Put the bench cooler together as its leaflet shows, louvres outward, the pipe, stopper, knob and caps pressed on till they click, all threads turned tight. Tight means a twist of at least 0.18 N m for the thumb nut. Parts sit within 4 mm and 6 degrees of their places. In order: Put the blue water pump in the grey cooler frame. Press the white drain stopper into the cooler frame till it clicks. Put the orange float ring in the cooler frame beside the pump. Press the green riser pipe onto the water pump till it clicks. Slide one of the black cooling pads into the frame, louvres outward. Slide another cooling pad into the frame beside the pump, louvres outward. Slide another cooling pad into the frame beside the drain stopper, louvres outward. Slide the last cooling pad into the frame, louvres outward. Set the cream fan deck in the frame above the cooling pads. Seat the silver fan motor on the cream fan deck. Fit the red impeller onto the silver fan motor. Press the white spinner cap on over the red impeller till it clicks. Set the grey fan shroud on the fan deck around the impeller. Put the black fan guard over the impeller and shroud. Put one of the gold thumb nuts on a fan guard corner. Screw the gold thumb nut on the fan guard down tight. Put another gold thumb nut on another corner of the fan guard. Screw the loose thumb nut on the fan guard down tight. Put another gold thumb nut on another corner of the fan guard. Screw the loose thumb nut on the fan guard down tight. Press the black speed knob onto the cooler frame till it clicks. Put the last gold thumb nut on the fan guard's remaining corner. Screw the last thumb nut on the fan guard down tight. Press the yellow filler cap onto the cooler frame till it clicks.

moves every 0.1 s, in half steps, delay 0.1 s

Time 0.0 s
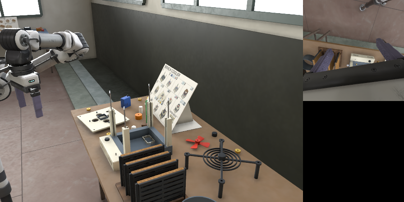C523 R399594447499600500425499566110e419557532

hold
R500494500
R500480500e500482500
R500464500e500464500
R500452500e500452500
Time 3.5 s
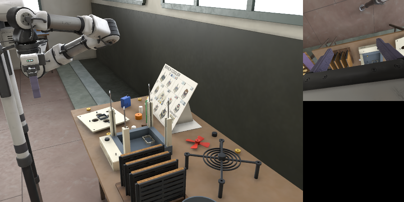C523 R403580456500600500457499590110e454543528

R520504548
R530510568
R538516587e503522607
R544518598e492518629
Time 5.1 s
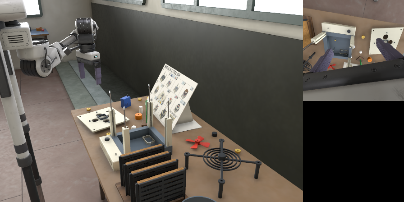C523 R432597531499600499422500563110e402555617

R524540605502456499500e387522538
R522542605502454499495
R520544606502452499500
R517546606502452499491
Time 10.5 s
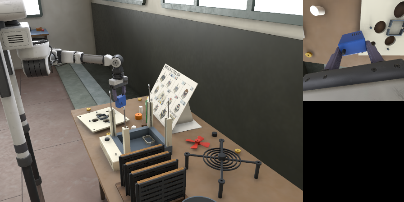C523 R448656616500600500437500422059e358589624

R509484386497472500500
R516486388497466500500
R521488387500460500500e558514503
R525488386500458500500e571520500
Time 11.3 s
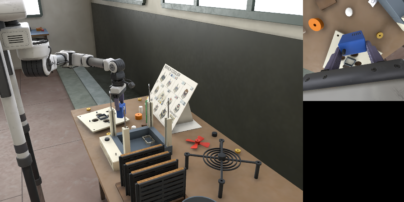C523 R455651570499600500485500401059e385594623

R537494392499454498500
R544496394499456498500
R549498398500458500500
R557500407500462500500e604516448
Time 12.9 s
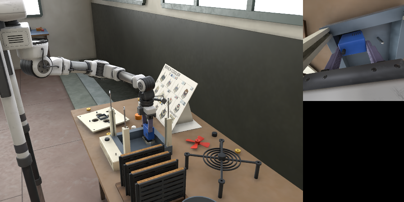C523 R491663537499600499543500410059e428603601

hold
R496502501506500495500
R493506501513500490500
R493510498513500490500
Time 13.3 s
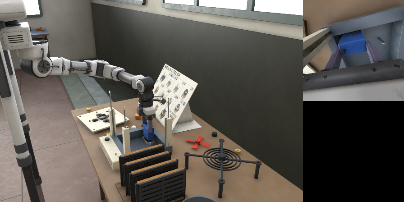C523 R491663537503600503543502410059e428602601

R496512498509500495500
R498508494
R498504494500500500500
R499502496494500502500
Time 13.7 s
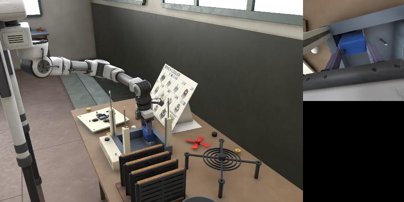C523 R490665536505600507543504410059e429603600

R502504503489500506500
R504506505487500510500
R504510505489500509500
R501510504
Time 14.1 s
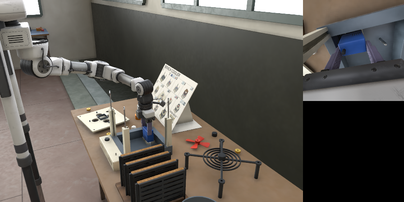C523 R491667537499600500543500410059e427604601

R501512504
hold
hold
R500502500
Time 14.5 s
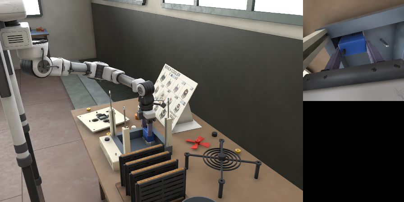C523 R491668537499600498543499410059e427605601

hold
R500502500500500500510
hold
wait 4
R500498500
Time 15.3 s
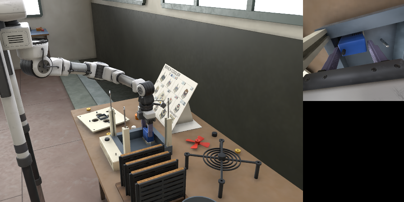C523 R491668537499600499543499410069e427605601

R500488500
R500472500
R500446500
R498424501
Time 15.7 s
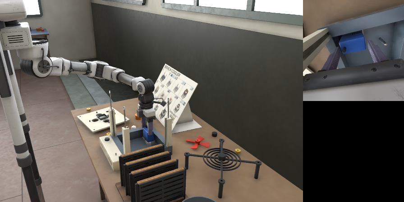C523 R491663537499600499543499410069e427603601

R495410509e500464513
R486406521e489460521
R477416536e475462530
R467430549e462470535
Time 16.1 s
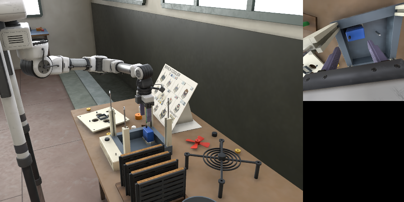C523 R488644541500600499542499409069e425595606

R458448566e442458549
R452462581e425452554
R454480597501502502500e414466552
R462496604501506502494
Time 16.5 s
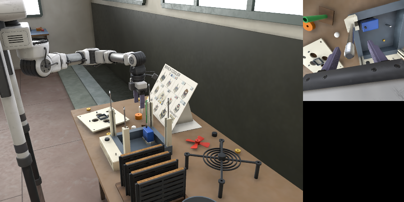C523 R479636557500600499542499409069e411587616

R474512607500512500500
R487522607500518500489
R494534606500520500500
R502540606501522502484
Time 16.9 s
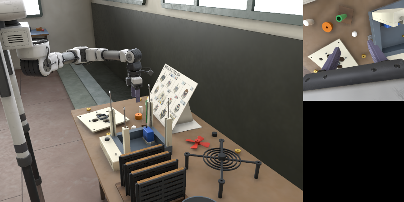C523 R476640579500600499532499405069e396588621

R504542606500522500500
R506542605500522500479
R508542603500516500500e477518503
R510542604502512499487
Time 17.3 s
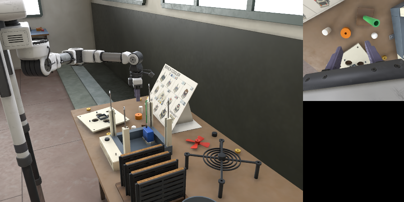C523 R477649600499600498518498402048e390590622

R511542601
R512542593502502499496
R510540571
R507538548
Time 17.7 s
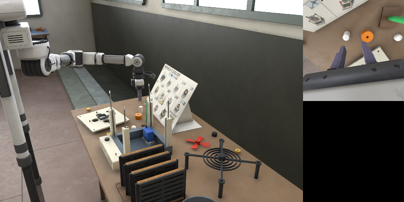C523 R479658619500600498515498401040e389593622

R503532523
R502526509
R500516500
hold
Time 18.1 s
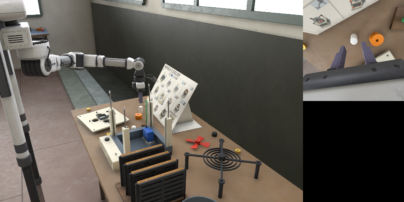C523 R480663622500600498515498401040e390595622

hold
hold
R500514500
R500530500
R500550497
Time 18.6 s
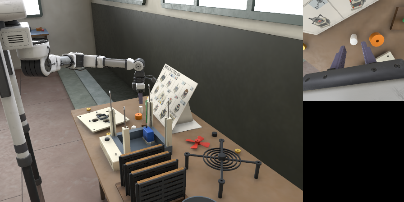C523 R480665622500600499515499401040e390597621

R502560499
R500556500
R498540501
R500518500
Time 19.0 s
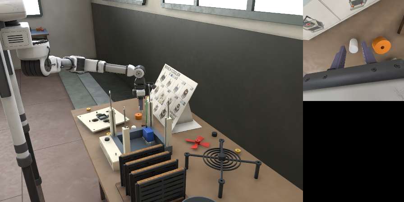C523 R480676621500600499515499401040e391602620

hold
R500500500
R500500500500500500470
hold
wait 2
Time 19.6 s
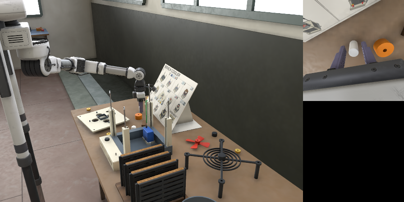C523 R480677621500600498515498401040e391602620

hold
hold
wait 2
R500498500
R500486500
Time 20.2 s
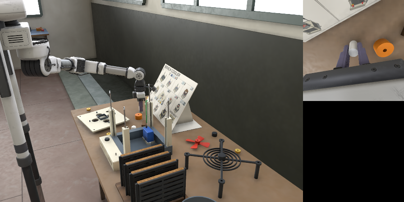C523 R480677621500600498515498401020e391602620

R500472497
R499448486
R498432468e493476508
R498420446e498474507
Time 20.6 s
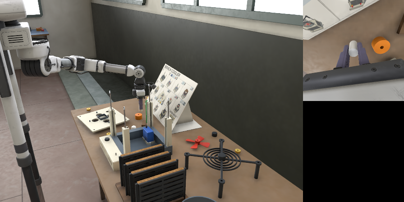C523 R480670620500600499515499401020e390598621

R498424423
R498428410
R497436403
R498442397
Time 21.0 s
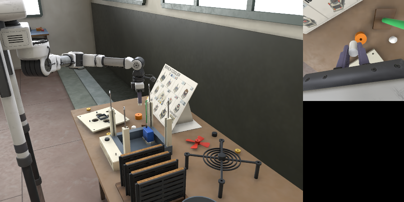C523 R479654604500600499515499401020e391592622

R498448394
R500450393498498501500
R500454393
R503458391500494500500
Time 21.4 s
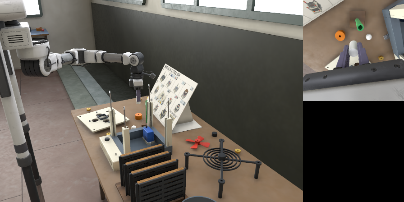C523 R478643583500600499516499401020e398588621

R507466390500490500500e564490478
R513474388500486500500e572496472
R516488388498484501500e576504463
R516506388498484501500
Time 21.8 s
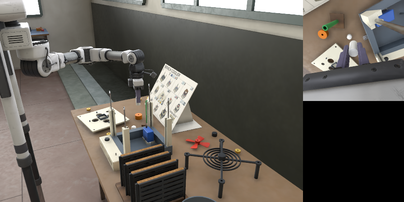C523 R480637560500600500523500403020e412587615

R515524389500484500500
R503538391500484500500
R496546394500484500500
R486552399499484498500
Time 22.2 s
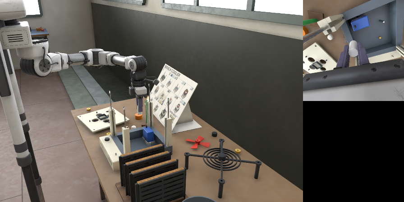C523 R482642538499600500535500406020e426590605

R482560402499488498500
R480568406499492498500
R482574415500494500500
R486578437
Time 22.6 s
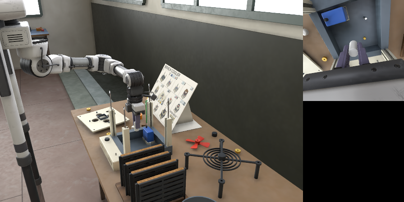C523 R478655518499600500542500409020e435598595

R491576459
R494560479e502538483
R497540492
R500520500
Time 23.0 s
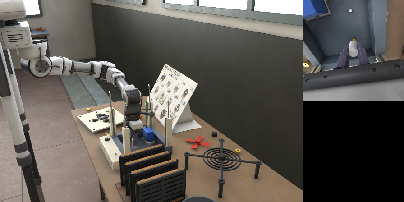C523 R476669510499600500543500410020e437605591

hold
hold
hold
R503506500
R503514500
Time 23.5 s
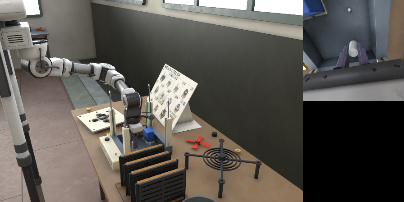C523 R476670510499600499543500410020e437606591

R500520500
R500520500
R500520500
R500520500
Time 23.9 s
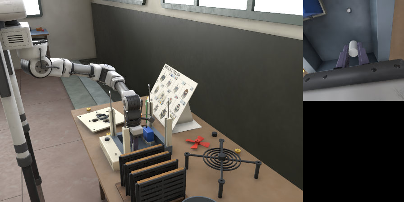C523 R477674510499600499543500410020e436607590

R500522500
R500526500
hold
hold
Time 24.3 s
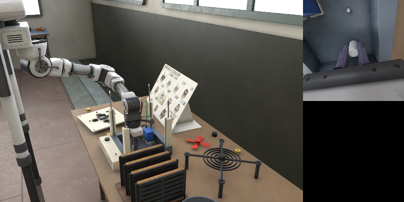C523 R477676510500600499543499410020e436608590

R500510500
R500498500
R500494500
hold
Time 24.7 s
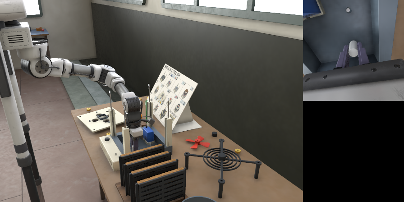C523 R477676510499600499543500410020e436608590

hold
R500494500500500500511
hold
hold
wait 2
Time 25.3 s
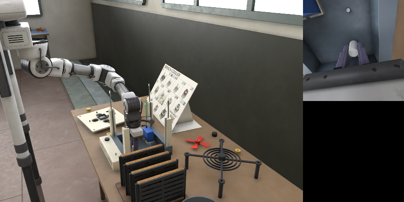C523 R477675510499600499543499410031e436607590

hold
R498496501
R498482501
R500468503
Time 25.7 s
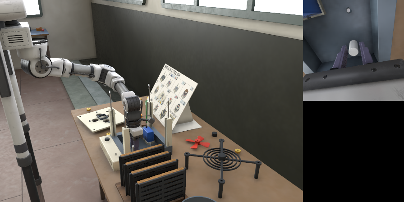C523 R477674510499600499543500410031e436607591

R501460504500502500500
R498460517500508500500
R494470535500514500500
R490476559500524500500
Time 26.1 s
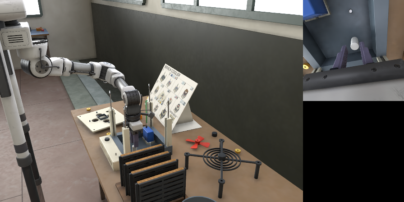C523 R476666512499600499540500408031e435602594

R489476583500538500500
R485474598501552502500
R486476605501560502500e431466564
R488478604501564502500
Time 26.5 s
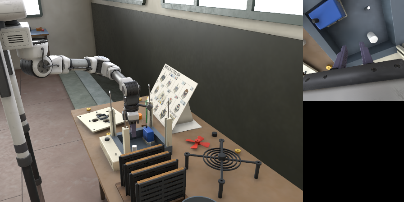C523 R474661530500600500511500401031e423595607

R490480600498566501500
R493482597498568501505
R494486596500568500500
R499490595500568500510
